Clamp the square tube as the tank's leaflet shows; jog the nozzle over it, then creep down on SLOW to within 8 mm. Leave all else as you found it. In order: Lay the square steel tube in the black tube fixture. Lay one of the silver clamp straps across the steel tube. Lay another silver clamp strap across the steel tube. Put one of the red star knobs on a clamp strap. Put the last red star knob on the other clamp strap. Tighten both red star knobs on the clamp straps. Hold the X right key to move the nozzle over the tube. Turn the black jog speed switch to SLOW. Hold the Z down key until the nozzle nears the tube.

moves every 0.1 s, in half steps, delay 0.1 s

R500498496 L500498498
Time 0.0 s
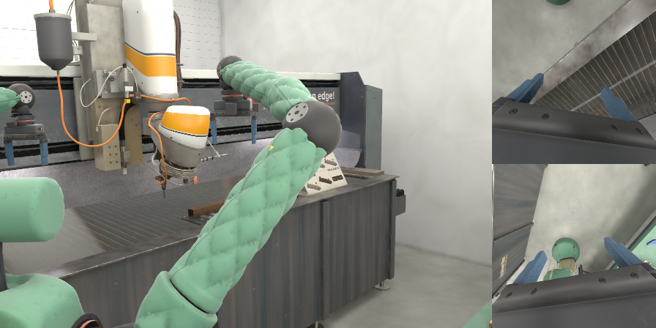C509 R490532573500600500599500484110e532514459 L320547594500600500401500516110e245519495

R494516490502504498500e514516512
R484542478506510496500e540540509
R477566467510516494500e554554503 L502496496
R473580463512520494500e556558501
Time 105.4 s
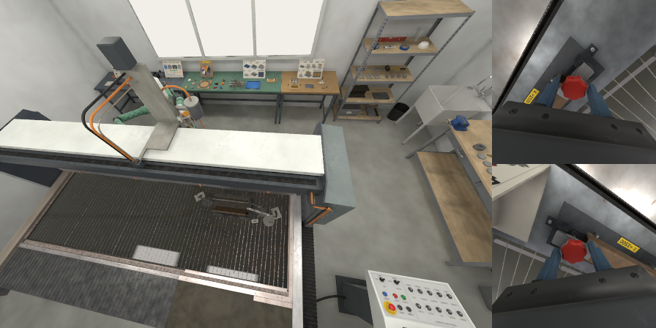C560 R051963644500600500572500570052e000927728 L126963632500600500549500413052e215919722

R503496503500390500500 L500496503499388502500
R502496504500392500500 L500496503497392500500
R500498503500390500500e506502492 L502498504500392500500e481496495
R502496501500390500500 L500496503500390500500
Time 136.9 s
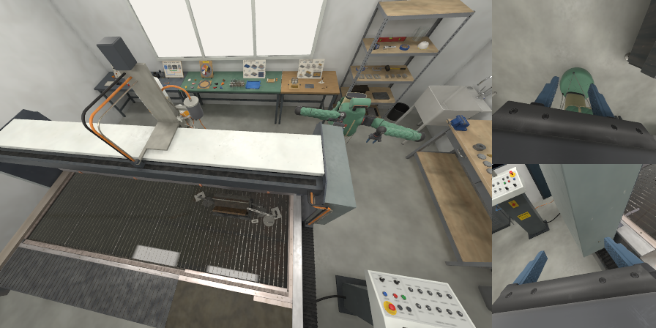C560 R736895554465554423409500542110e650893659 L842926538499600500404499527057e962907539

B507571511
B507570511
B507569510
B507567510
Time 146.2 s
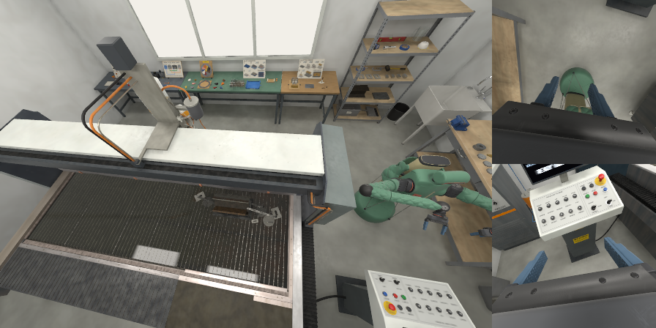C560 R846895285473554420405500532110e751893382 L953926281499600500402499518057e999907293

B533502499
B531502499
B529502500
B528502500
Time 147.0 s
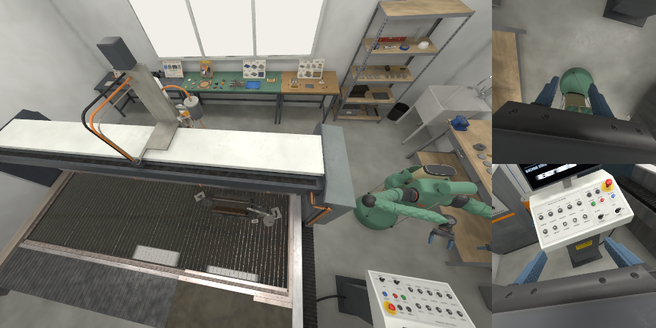C560 R843895261472554420406500533110e748893358 L950926256499600500402499518057e999907267

B521501499
B519501500
B517501500
B516501500
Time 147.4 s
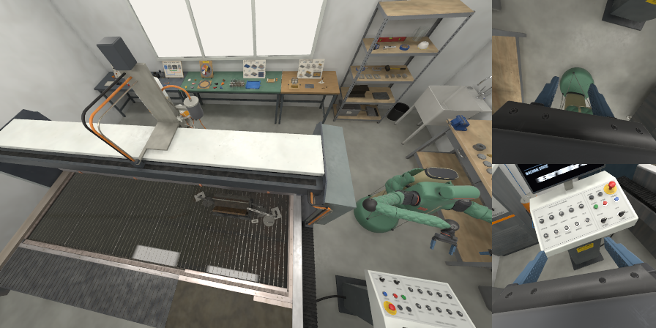C560 R842895252472554420406500533110e747893349 L949926247499600500402499518057e999907259

B514501499
B512501499
B511501500
B509501500
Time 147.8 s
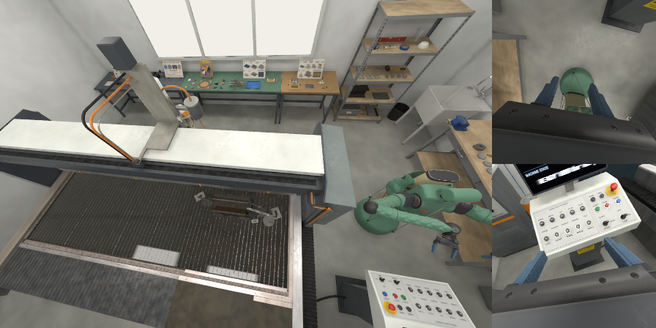C560 R841895247472554420406500533110e746893344 L948926242499600500402499518057e999907253

B508500500
B506500500
hold
B501500500
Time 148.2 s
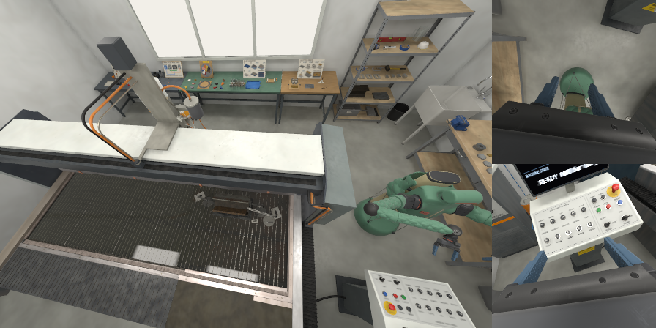C560 R841895244472554420406500533110e746893342 L948926239499600500402499518057e999907250

hold
hold
hold
L480498481497500500460
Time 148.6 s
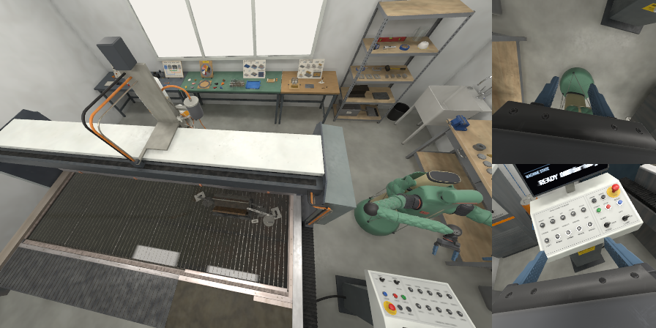C560 R841895244472554420406500533110e746893341 L948926239499600500402499518057e999907250

L456498459496500502460
L436500443494500501460
L429500435492500501465e432490457
L425498431489498501500e428486459
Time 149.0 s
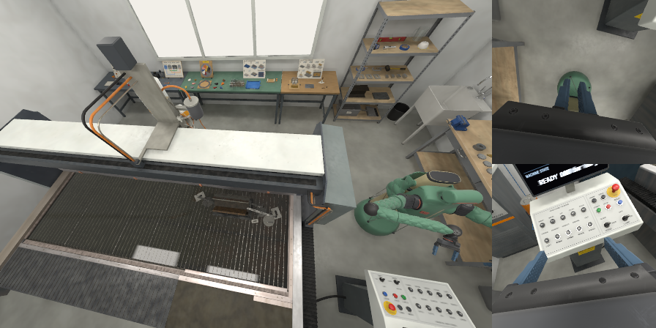C560 R841895244472554420406500533110e746893341 L935926227499600496402500518017e999905242

L423498430487498503500e425490459
L422498428487500503500e424494461
L421498426487500503500e422496462
L423498427485498503500e423498465
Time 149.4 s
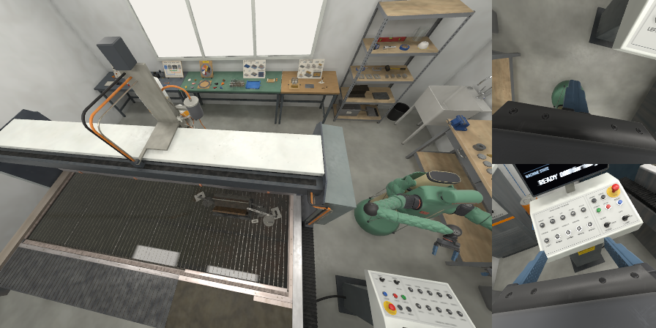C560 R841895244472554420406500533110e746893341 L918926211498599488402500518000e999902234

L424498428485498503500e424498469
L423498427486500504500e417496471
L424498425487500503500
L424498425485498503500
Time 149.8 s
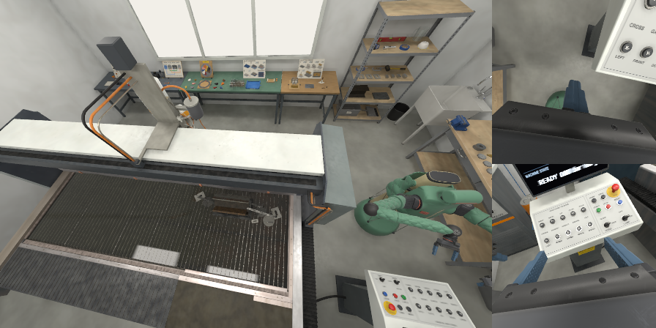C560 R841895244472554420406500533110e746892341 L900926194496598479401500517000e999901229

L423498427485498503500
L424496428487500503500e414500482
L423496427487500503500e412500485
L423496427487500503500e406504485
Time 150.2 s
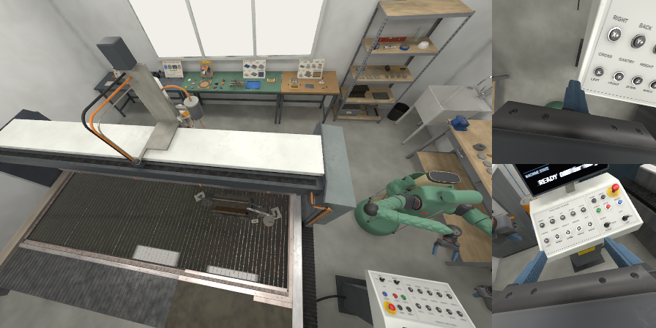C560 R841895244472554420406500533110e746892341 L883927177495595470401500516000e999900225

L424500428490500502500e403508486
L429506429e404514489
L433516430e402520490
L453536444
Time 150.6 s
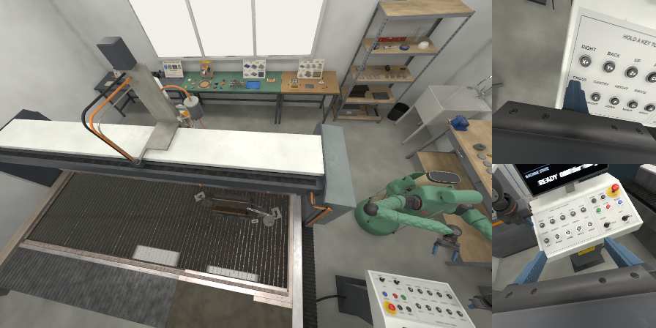C560 R841895244472554420406500533110e746892341 L866929161495594467401500516000e986901223

L471552456
L490552471
L500540482
L502520491
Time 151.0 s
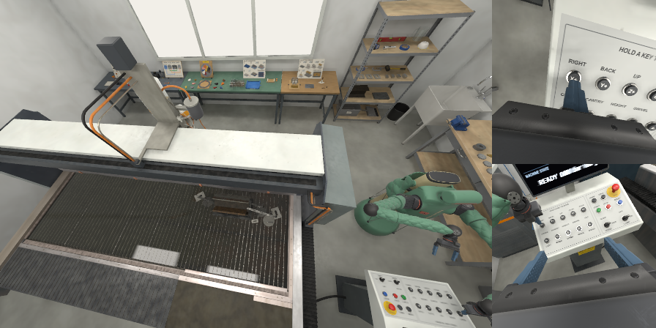C560 R841895244472554420406500533110e747892341 L862940154495594467401500516000e981908221

hold
hold
hold
L503504500
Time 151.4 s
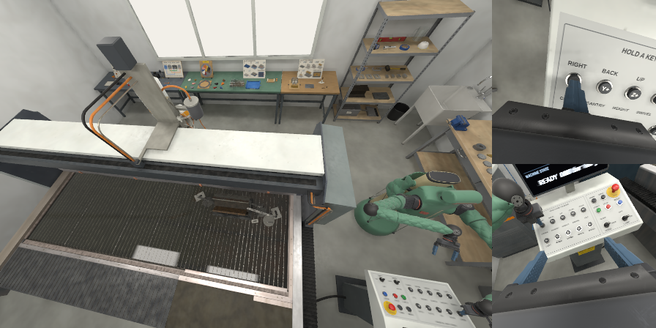C560 R841895245472554420406500533110e746892341 L862941154495594466401500516000e981908221

L503512500
L503512500
L503506500
L503502500
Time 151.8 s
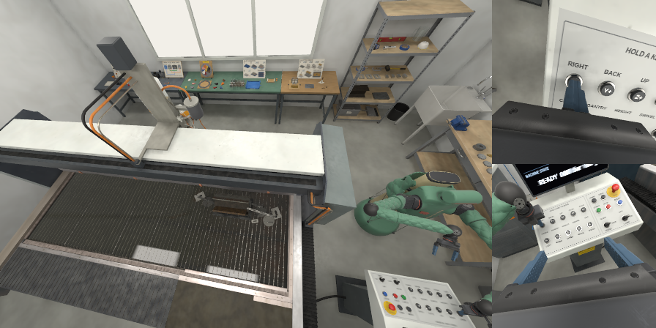C560 R841895244472554420406500533110e746892341 L862944153495594466401500516000e981910220

L501502498
L501504498
hold
hold
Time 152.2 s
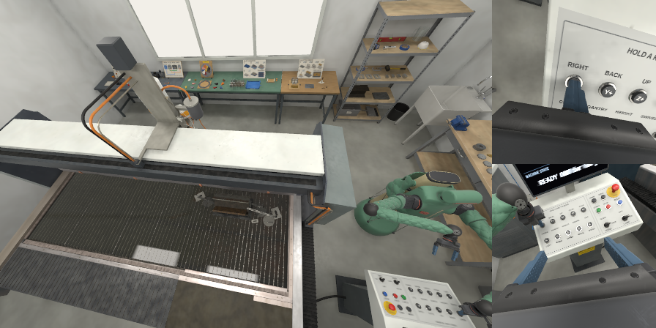C560 R841895244472554420406500533110e746892341 L862944153495594466401500516000e981911220

hold
hold
hold
hold
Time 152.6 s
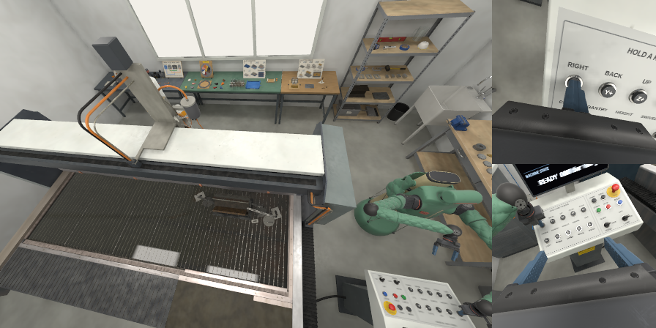C560 R841895244472554420406500533110e746892341 L862944153495594466401500516000e981911220

hold
hold
hold
hold
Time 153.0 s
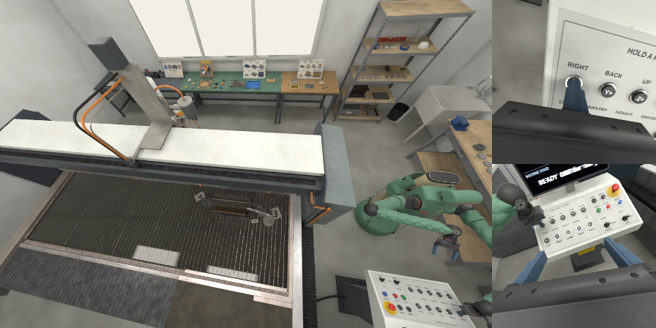C560 R841895244472554420406500533110e746892341 L862944153495594466401500516000e981911220

hold
hold
hold
hold
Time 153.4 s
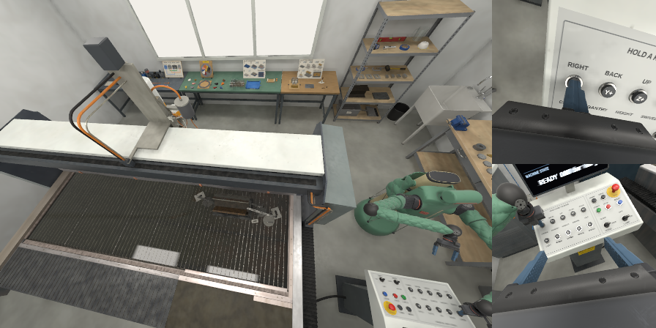C560 R841895244472554420406500533110e746892341 L862944153495594466401500516000e981911220

hold
hold
hold
hold
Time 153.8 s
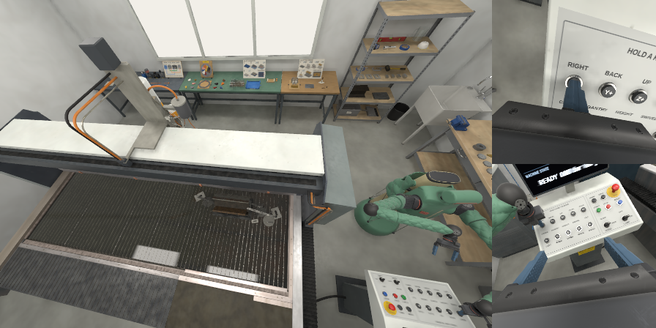C560 R841895244472554420406500533110e746892341 L862944153495594466401500516000e981911220

hold
hold
hold
hold
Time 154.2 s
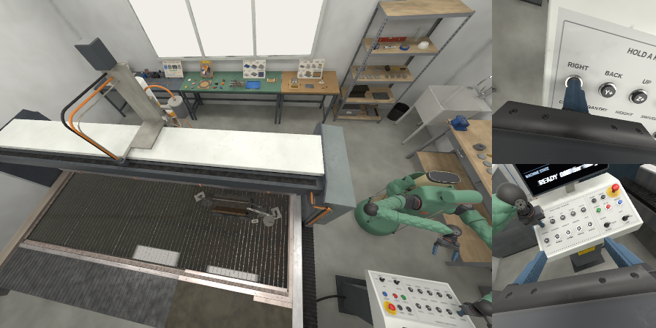C560 R841895244472554420406500533110e746892341 L862944153495594466401500516000e981911220

hold
hold
hold
hold
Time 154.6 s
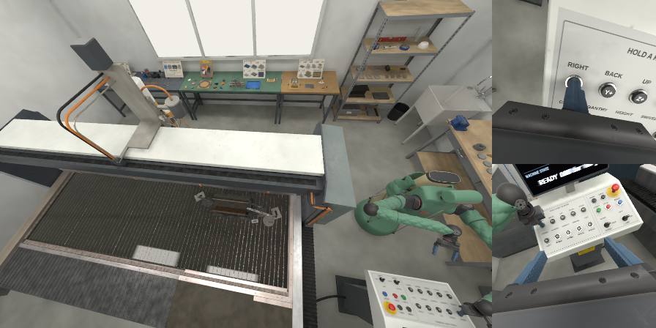C560 R841895244472554420406500533110e746892341 L862944153495594466401500516000e981911220

hold
hold
hold
hold
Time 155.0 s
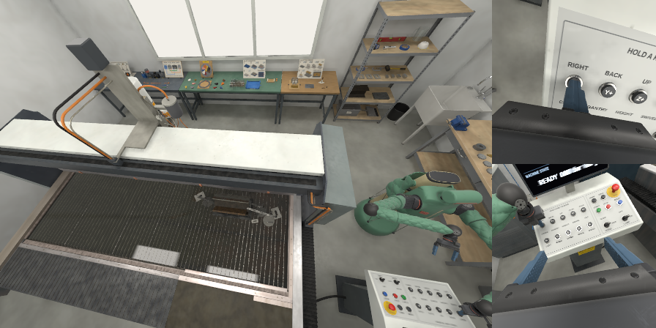C560 R841895244472554420406500533110e746892341 L862944153495594466401500516000e981911220

hold
hold
hold
hold
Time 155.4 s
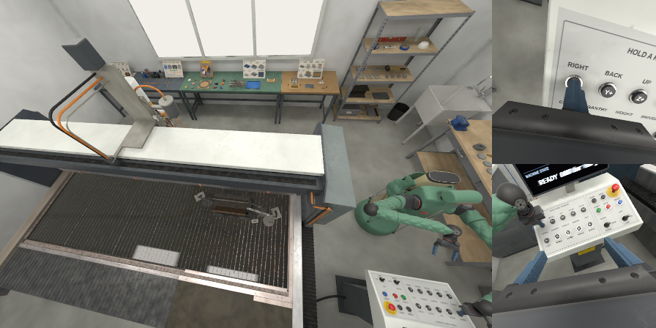C560 R841895244472554420406500533110e746892341 L862944153495594466401500516000e981911220

hold
hold
hold
hold
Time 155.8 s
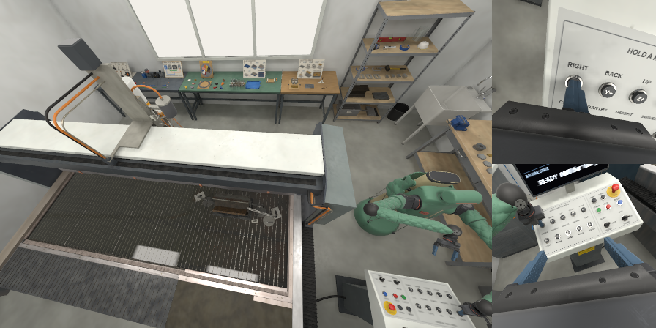C560 R841895244472554420406500533110e746892341 L862944153495594466401500516000e981911220

hold
hold
hold
hold
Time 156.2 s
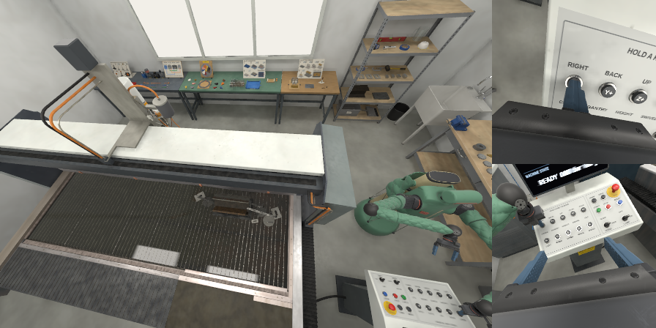C560 R841895244472554420406500533110e746892341 L862944153495594466401500516000e981911220

hold
hold
hold
hold
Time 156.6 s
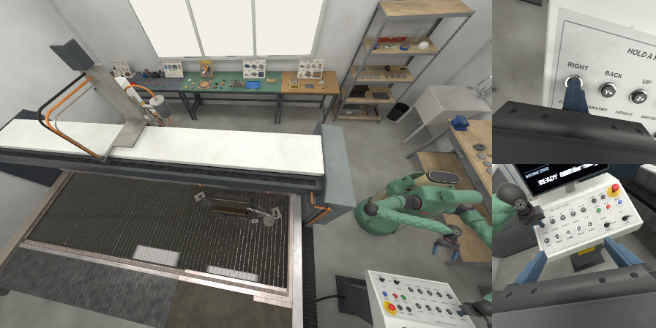C560 R841895244472554420406500533110e746892341 L862944153495594466401500516000e981911220

hold
hold
hold
hold
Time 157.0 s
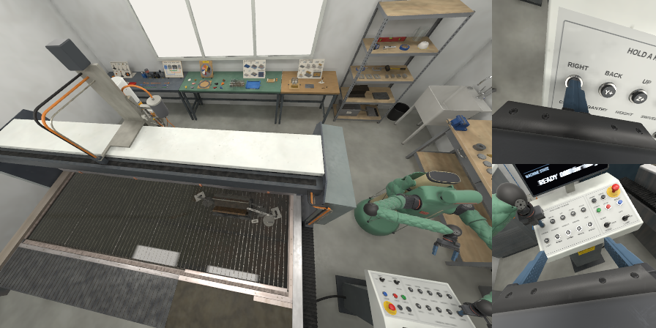C560 R841895244472554420406500533110e746892341 L862944153495594466401500516000e981911220

hold
hold
hold
hold
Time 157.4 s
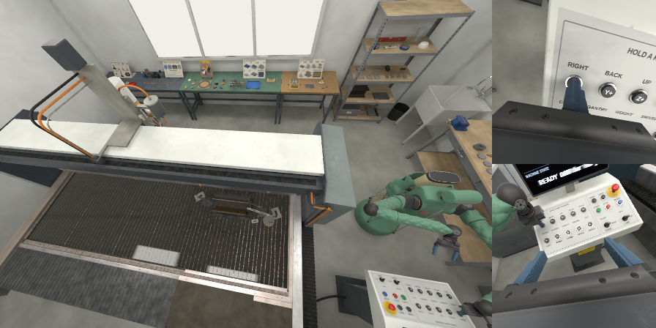C560 R841895244472554420406500533110e746892341 L862944153495594466401500516000e981911220

hold
hold
hold
hold
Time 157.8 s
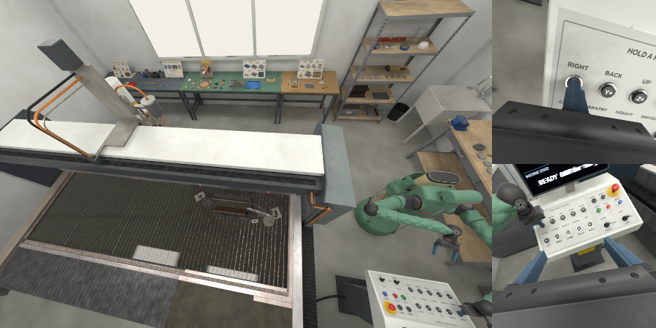C560 R841895244472554420406500533110e746892341 L862944153495594466401500516000e981911220

hold
hold
hold
hold
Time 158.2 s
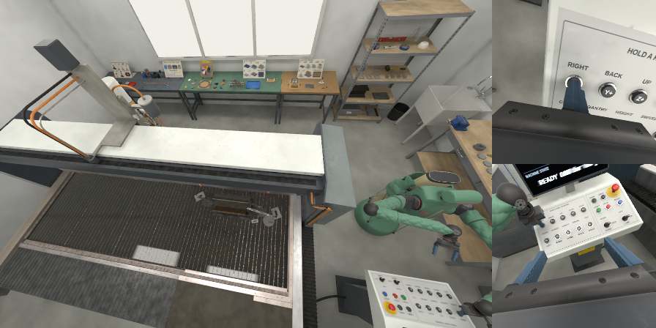C560 R841895244472554420406500533110e746892341 L862944153495594466401500516000e981911220

hold
hold
hold
hold
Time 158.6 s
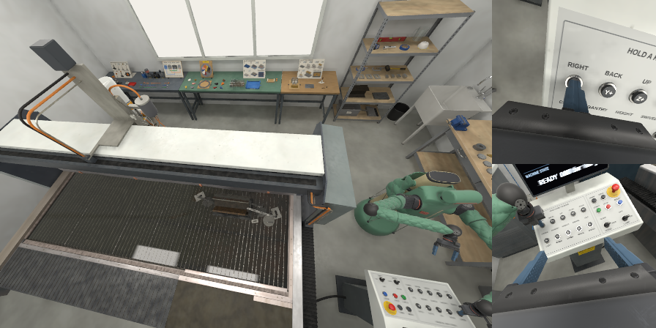C560 R841895244472554420406500533110e746892341 L862944153495594466401500516000e981911220

hold
hold
hold
hold
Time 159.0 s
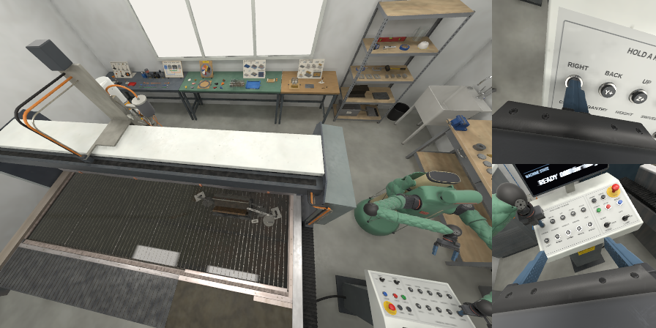C560 R841895244472554420406500533110e746892341 L862944153495594466401500516000e981911220

hold
hold
hold
hold
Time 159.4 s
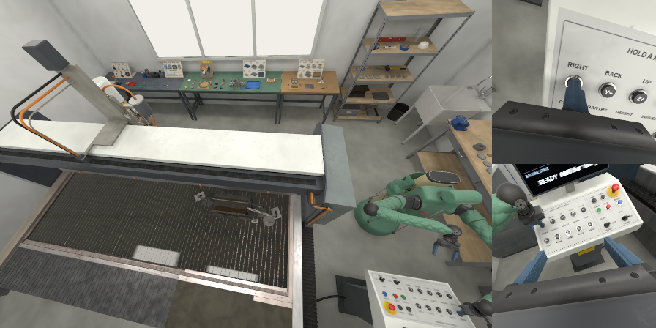C560 R841895244472554420406500533110e746892341 L862944153495594466401500516000e981911220

hold
hold
hold
hold
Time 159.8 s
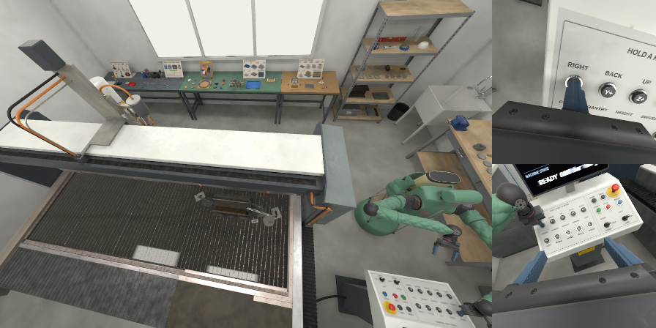C560 R841895244472554420406500533110e746892341 L862944153495594466401500516000e981911220

hold
hold
hold
hold
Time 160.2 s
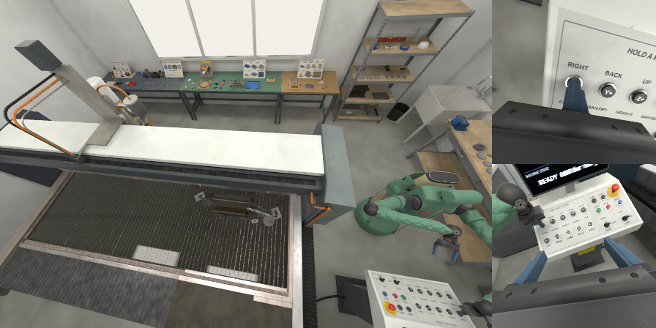C560 R841895244472554420406500533110e746892341 L862944153495594466401500516000e981911220

hold
hold
hold
L503496503
